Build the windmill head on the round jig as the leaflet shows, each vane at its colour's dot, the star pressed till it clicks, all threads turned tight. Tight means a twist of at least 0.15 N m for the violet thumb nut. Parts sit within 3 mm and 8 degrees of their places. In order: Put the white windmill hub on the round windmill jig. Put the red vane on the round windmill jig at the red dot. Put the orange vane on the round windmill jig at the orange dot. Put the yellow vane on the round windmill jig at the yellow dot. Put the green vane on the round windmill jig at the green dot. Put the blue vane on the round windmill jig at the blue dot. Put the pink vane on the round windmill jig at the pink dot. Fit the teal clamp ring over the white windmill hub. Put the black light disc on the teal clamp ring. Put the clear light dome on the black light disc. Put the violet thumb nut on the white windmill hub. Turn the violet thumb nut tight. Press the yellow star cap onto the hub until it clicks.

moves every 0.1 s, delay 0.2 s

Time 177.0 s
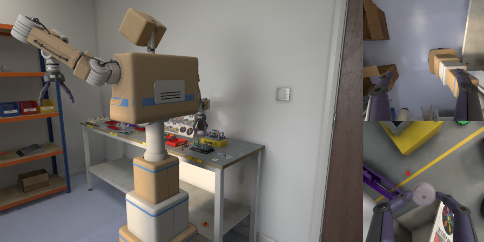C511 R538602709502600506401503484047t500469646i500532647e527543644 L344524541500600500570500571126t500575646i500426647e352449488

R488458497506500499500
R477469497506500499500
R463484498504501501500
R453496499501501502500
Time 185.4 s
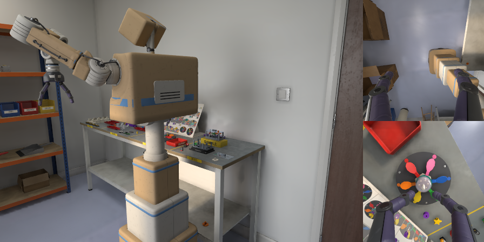C511 R464590709500600500400500490036t500474646i500526647e490536651 L344524541500600500570500571126t500575646i500426647e351449488

B512505494
B514507493
B516508492
B518509490
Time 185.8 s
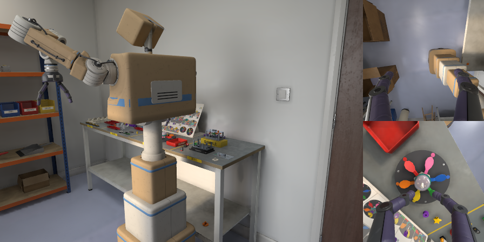C511 R463590710500600500400500492036t500474646i500526647e488536652 L340524544500600500571500570126t500575646i500426647e347449491

B520509489
B523511488
B525512488
B527513486
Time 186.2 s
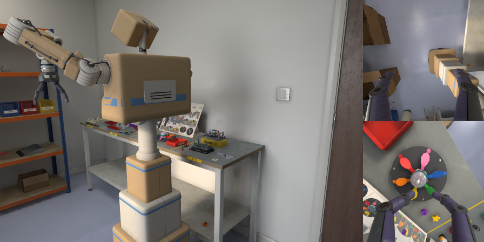C511 R459590713500600500400500494036t500474646i500526647e483536654 L332524550500600500573500568126t500575646i500426647e338449497

B529513485
B531514484
R501499499 B533515483
B534516483
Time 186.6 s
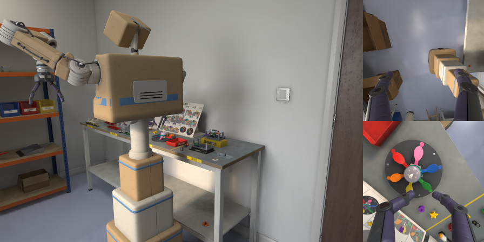C511 R454590717500600500400500498036t500474646i500526647e476536657 L321524559500600500576500565126t500575646i500426647e325449506

B537517481
B538517480
B539518480
B541519480
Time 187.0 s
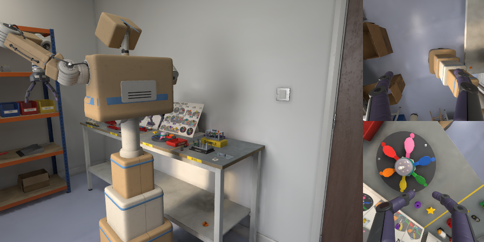C511 R449590723500600500400500503036t500474646i500526647e467536662 L308524572500600500579500561126t500575646i500426647e308449519

B543519478
B544519477
B545520477
B545521477
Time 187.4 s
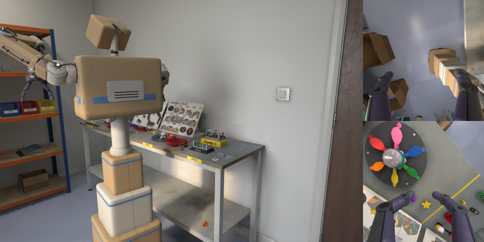C511 R442590730500600500400500509036t500474646i500526647e457536668 L292524588500600500583500556126t500575646i500426647e290449535

B547522476
B548522475
B549522475
B549522475
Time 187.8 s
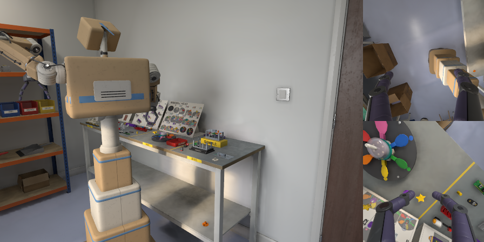C511 R436590739500600500401500516036t500474646i500526647e446536676 L276524607500600500586500551126t500575646i500426647e270449554

B551523474
B550522475
B550523474
B550523474
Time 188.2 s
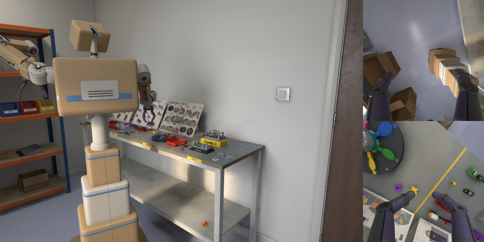C511 R429590749500600500403500523036t500474646i500526647e435536685 L260524629500600500590500544126t500575646i500426647e251449576

B551523474
B550522475
B552523474
B550523474
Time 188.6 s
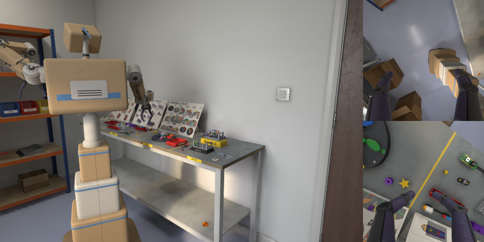C511 R423590758500600500404500529036t500474646i500526647e424536695 L247524649500600500592500538126t500575646i500426647e232449600

B550523474
B549522475
B549522475
B548522475
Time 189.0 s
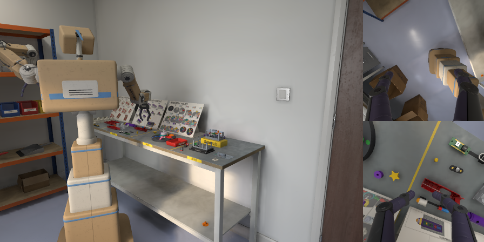C511 R417590770500600500407500537036t500474646i500526647e414536706 L233524677500600500595500530126t500575646i500426647e215449626

B548522475
B547521476
B546520477
B545520477
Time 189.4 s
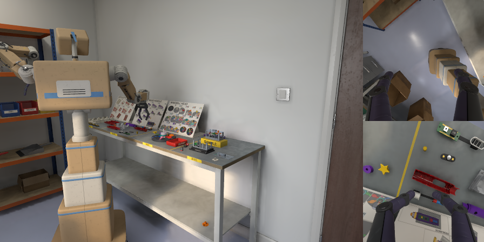C511 R414590779500600500410500543036t500474646i500526647e405536717 L224524697500600500597500524126t500575646i500426647e202449651

B543520478
B542520478
B541518479
B538517480
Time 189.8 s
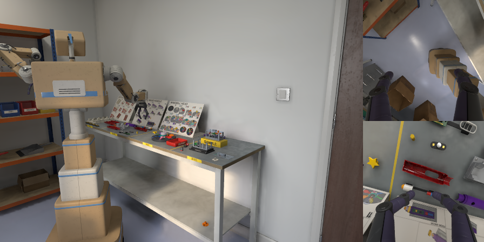C511 R410590791500600500413500550036t500474646i500526647e398536728 L215524723500600500599500517126t500575646i500426647e190449676

B538517481
B535517482
B534516483
B533515483
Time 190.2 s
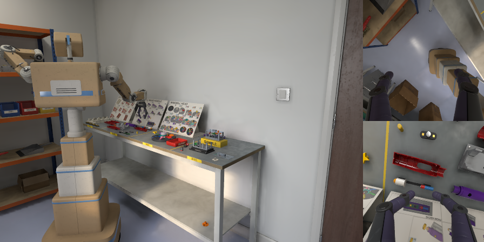C511 R408590800500600500416500555036t500474646i500526647e392536738 L209524744500600500599500511126t500575646i500426647e182449698

B531514484
B528513485
B526512487
B524511488
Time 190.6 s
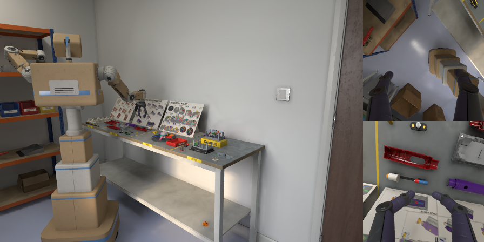C511 R406590807500600500419500559036t500474646i500526647e387536746 L205524761500600500600500507126t500575646i500426647e176449716

B522510489
B519509490
B517508491
B515507492
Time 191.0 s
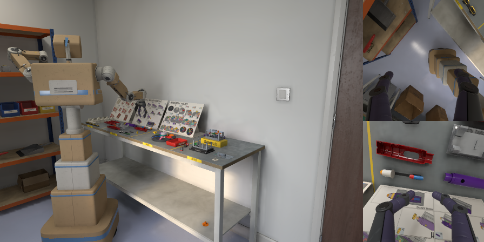C511 R405590813500600500421500561036t500474646i500526647e384536753 L202524774500600500600500503126t500575646i500426647e172449730

B513506493
B510505495
B507504496
B505503497
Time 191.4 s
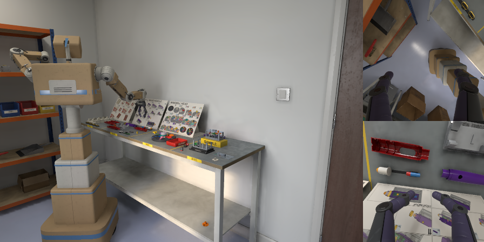C511 R405590816500600500422500563036t500474646i500526647e382536757 L201524782500600500600500501126t500575646i500426647e169449740

B503501499
hold
hold
hold
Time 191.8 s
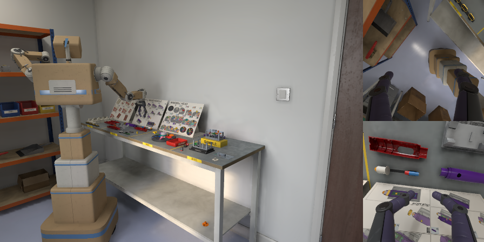C511 R405590818500600500423500564036t500474646i500526647e382536758 L200524786500600500600500500126t500575646i500426647e168449743

hold
hold
R503498494
R508499488500501500500
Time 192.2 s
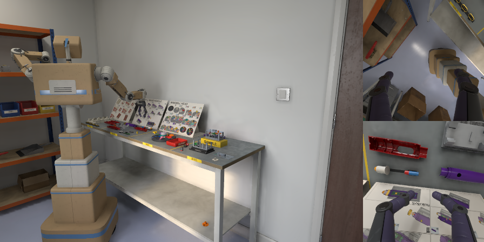C511 R405590818500600500423500564036t500474646i500526647e382536759 L201524786500600500600500500126t500575646i500426647e169449743

R515499479501502500500
R521499471502502499500
R527500462504503498500
R530500457505504496500
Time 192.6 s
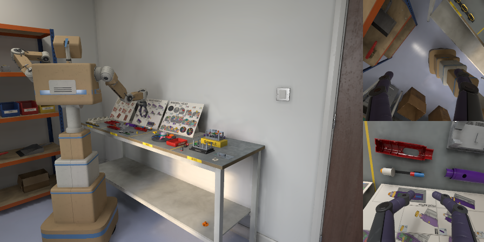C511 R409590813500600501424499565036t500474646i500526647e381538756 L201524786500600500600500500126t500575646i500426647e169449743

R532500455505504495500
R533500454504504495500
R533500454503504496500
R533500455501504496500
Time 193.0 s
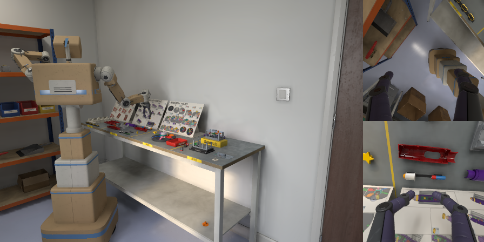C511 R420590798505600507427498568036t500474646i500526647e377547748 L201524786500600500600500500126t500575646i500426647e169449743

R534500455500504497500
R534500456499504498500
R533500456498504499500
R532500457498504499500
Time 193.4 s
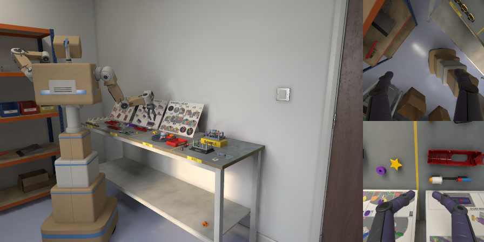C511 R435591777510599510432500573036t500474646i500526647e378550742 L201524786500600500600500500126t500575646i500426647e169449743

R532500457497504500500
R531502459496504502500
R526509465496503504500
R520516474496502505500
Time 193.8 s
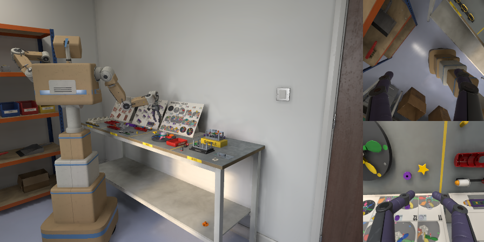C511 R447592762511599507435501576036t500474646i500526647e385550737 L201524786500600500600500500126t500575646i500426647e169449743

R512522485496501506500
R506525492497501506500
R501520496
R499512498
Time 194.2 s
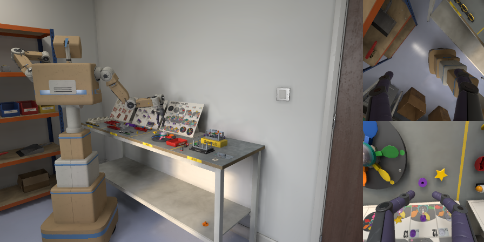C511 R455600750501600500437500578036t500474646i500526647e396548728 L201524786500600500600500500126t500575646i500426647e169449743

R499505499
hold
hold
hold
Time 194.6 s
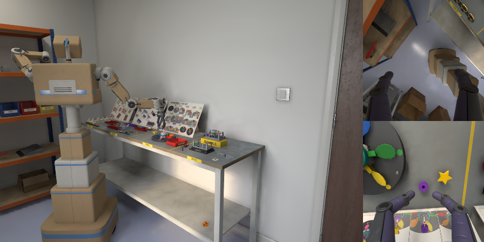C511 R456605750500600500438500578036t500474646i500526647e399548724 L201524786500600500600500500126t500575646i500426647e169449743

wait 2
R499500499
R498503499
R498507498
R498511498
R499514498
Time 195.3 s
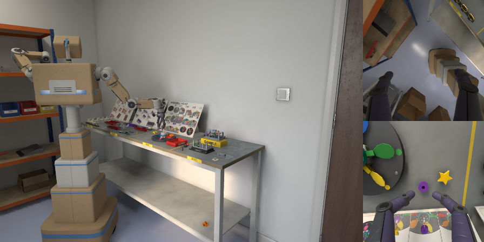C511 R455606750500600500438500578036t500474646i500526647e399548724 L201524786500600500600500500126t500575646i500426647e169449743

R499515498500500500500
R499512499
R499509499
R499505500
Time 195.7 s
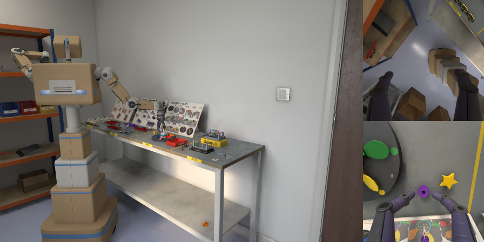C511 R455613749500600500438500578036t500474646i500526647e399548720 L201524786500600500600500500126t500575646i500426647e169449743

R499502499
hold
hold
hold
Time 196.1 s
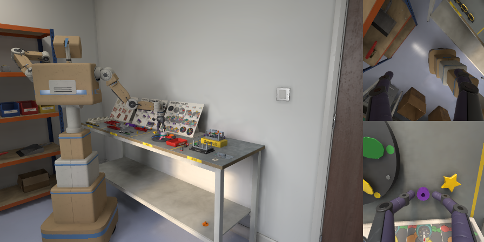C511 R455615749500600500438500578036t500474646i500526647e400548719 L201524786500600500600500500126t500575646i500426647e169449743

Rt500505500i500494499
hold
Rt500505500i500494500
Rt500505500i500495500
Rt500505500i500495500
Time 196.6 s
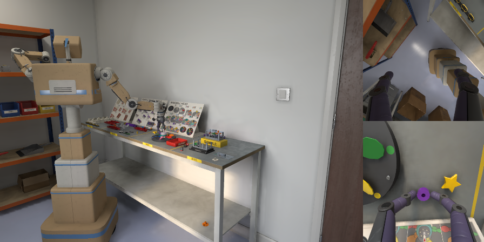C511 R455615749500600500438500578028t500478646i500522646e400548719 L201524786500600500600500500126t500575646i500426647e169449743

Rt500502499i500497499
Rt500504498i500492497
Rt500508497i500487495
Rt500509497
R500499499i500487496
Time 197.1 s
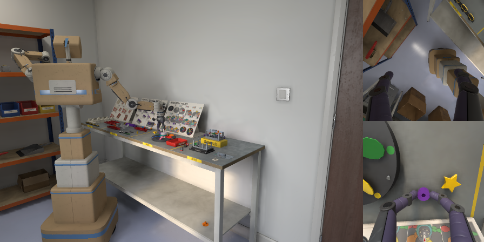C511 R455615749500600500438500578024t500479646i500520647e400548719 L201524786500600500600500500126t500575646i500426647e169449743

Rt500509497
hold
hold
R499496499
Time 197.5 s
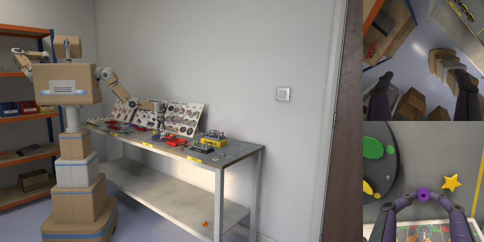C511 R455615749500600500438500578023t500480646i500519646e400548719 L201524786500600500600500500126t500575646i500426647e169449743

R499492499
R499483500
R500474499500499500500
R500464495501496498500
R502459488501493496500
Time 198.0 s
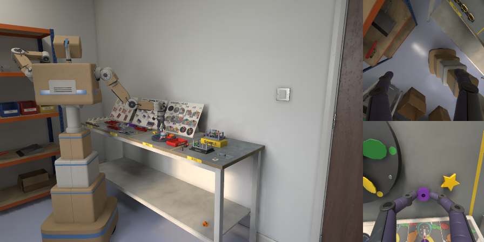C511 R455612749500600500438500578023t500480646i500519646e399548720 L201524786500600500600500500126t500575646i500426647e169449743

R504460477501487495500
R506467466500481494500
R508479456498474494500e496502503
R510488450497470494500e499504490
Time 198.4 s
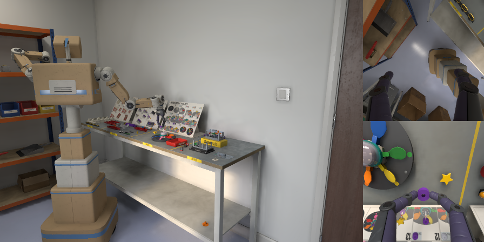C511 R456598745505600502430502572022t500480646i500519646e396549728 L201524786500600500600500500126t500575646i500426647e169449743

R512494447495469497500e506502482
R513497448494469500500e514497478
R511500454495472506500e522492475
R510501463497477510500e524489474
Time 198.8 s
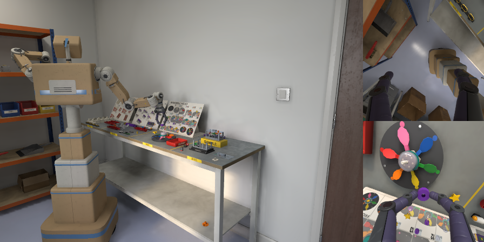C511 R460592726511599503408509539022t500480646i500519646e396549726 L201524786500600500600500500126t500575646i500426647e169449743

R506501475498485508500e516493479
R502501486498492503500e507497488
R500500494499497500500e501500496
hold
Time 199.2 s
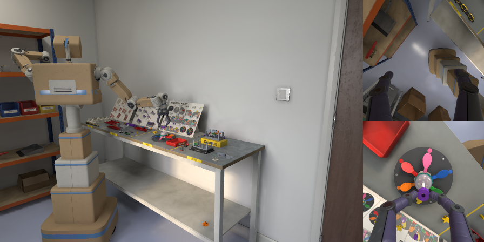C511 R464593710500600501400500507022t500480646i500519646e404546716 L201524785500600500600500500126t500575646i500426647e169450743

hold
hold
hold
hold
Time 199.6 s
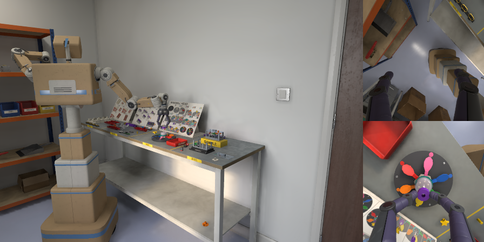C511 R464593709500600500400500504022t500480646i500519646e404546715 L201524786500600500600500500126t500575646i500426647e169450743

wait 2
R499500499
hold
R499500499
R499501499
R499503499
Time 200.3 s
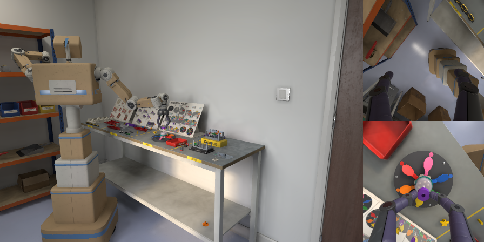C511 R464594709500600500400500504022t500480646i500519646e404546715 L201524786500600500600500500126t500575646i500426647e169449743

R499504499
R499504499
R499504499
R500504499
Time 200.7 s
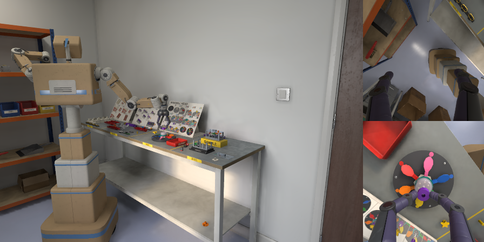C511 R464596709500600500400500504022t500480646i500519646e404546714 L201524786500600500600500500126t500575646i500426647e169449743

R499504499
R499504499
R499504499
R499503499
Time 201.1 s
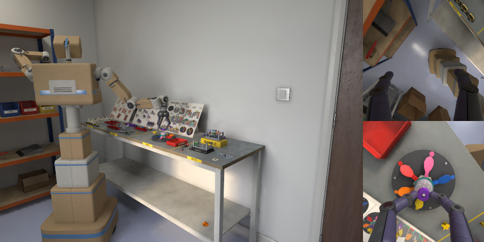C511 R464598709500600500400500504022t500480646i500519646e403547712 L201524786500600500600500500126t500575646i500426647e169449743

R499502499
R499501499
R499500499
R499500499
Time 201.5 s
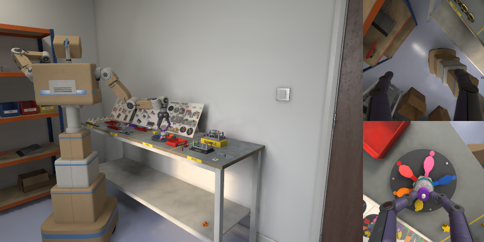C511 R464600709500600500400500504023t500480646i500519646e403547711 L201524786500600500600500500126t500575646i500426647e169449743

hold
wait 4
R499500499500513500500
R499500499500528500500t500513496i500481493
R500500499500544500500t500515494i500479491
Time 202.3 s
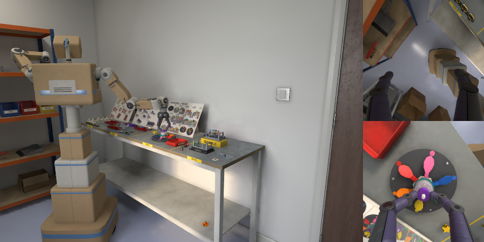C511 R464600709500600500400500506022t500480646i500519646e403547711 L201524786500600500600500500126t500575646i500426647e169449743

R500500499500554500500i500478491
R499500499500559499500t500515494
R499500499500560499500
R499500499500561500500
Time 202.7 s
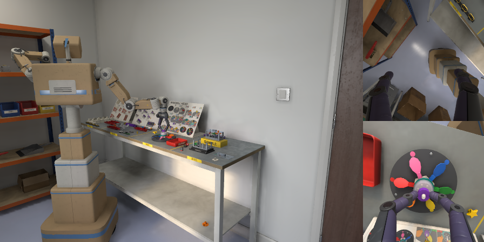C511 R464600709500600500424500565021t500481645i500519646e401549710 L201524786500600500600500500126t500575646i500426647e169449743

R500500499500561500500
R500500499500561500500
R500500499500560500500
R499500499500562500500
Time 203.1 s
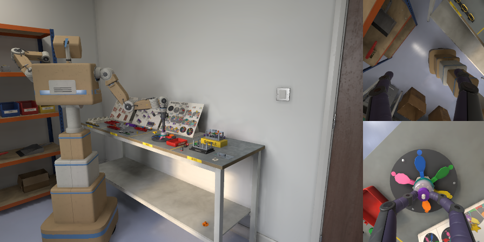C511 R464600709500600500498500600021t500481645i500519646e398551709 L201524786500600500600500500126t500575646i500426647e169449743

R499499499500561499500
R500499499500562499500
R500500499500562500500
R500500498500560500500
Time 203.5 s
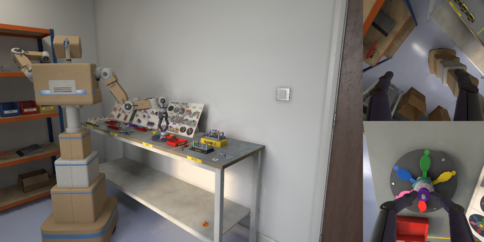C511 R464600709500600500567500574021t500481645i500519646e397552708 L201524786500600500600500500126t500575646i500426647e169449743

R500499499500559500500
R499499499500560500500
R499500498500560500500
R499499498500561500500
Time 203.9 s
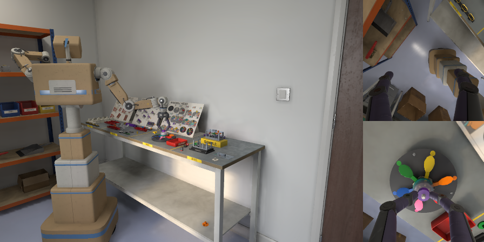C511 R464600709500600500599500486021t500481646i500519646e398551706 L201524786500600500600500500126t500575646i500426647e169449743

R499499499500560500500
R499500499500559500500
R499500499500561500500
R499499499500560500500
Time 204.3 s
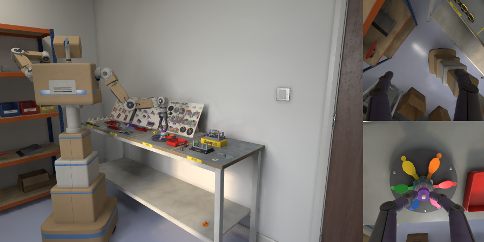C511 R464600709500600500563500422021t500481646i500519646e400550705 L201524786500600500600500500126t500575646i500426647e169449743

R499499499500559500500
R499499499500561500500
R499499499500560500500e507494503
R499499499500560500500e503497502
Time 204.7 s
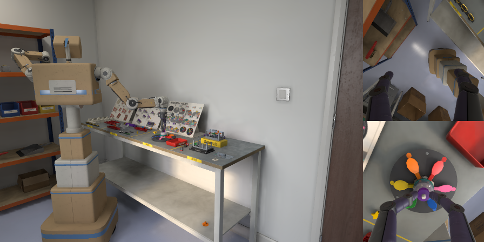C511 R464600709500600500471500404021t500481646i500519646e403547705 L201524786500600500600500500126t500575646i500426647e169450743

R499499499500560500500e501499502
R499499499500561500500e500501501
R499499500500559500500e499501501
R499499500501549500500
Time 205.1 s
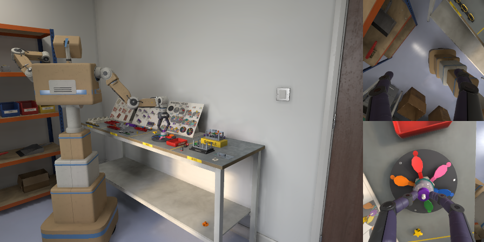C511 R464600709500600500409500459021t500481646i500519646e405545705 L201524786500600500600500500126t500575646i500426647e169449743

R499499499501537500500e502499501
R499499499500521500500
R500499499500508500500
hold
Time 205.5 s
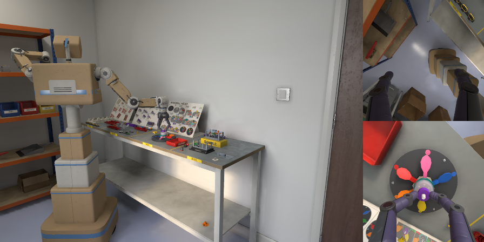C511 R464600709500600500402500522021t500481646i500519646e405545705 L201524786500600500600500500126t500575646i500426647e169449743

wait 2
Rt500511496i500483494
Rt500504499i500494498
Rt500499500i500501500
Rt500497500i500503500
R499499499t500496500i500503500
hold
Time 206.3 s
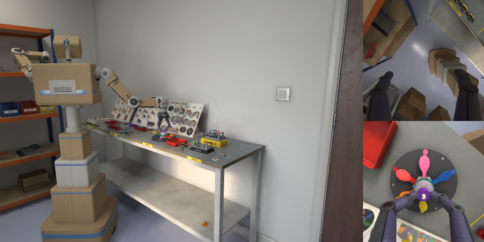C511 R464600709500600500403500524023t500480646i500520646e406545706 L201524786500600500600500500126t500575646i500426647e169449743

Ri500502500
Rt500499500
R499498499500498500500t500499500
R499498499500487500500i500501500
R499499499500474500500t500499500
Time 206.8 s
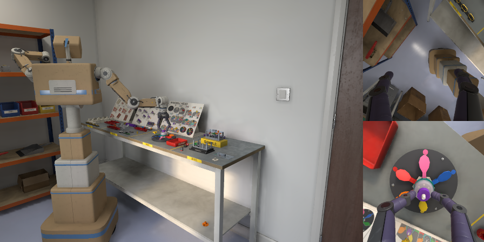C511 R464600709500600500403500524031t500476646i500523646e406545705 L201524786500600500600500500126t500575646i500426647e169449743

R499499499500458500500
R499499500500447500500
R499498499500443500500
R499498499500442499500
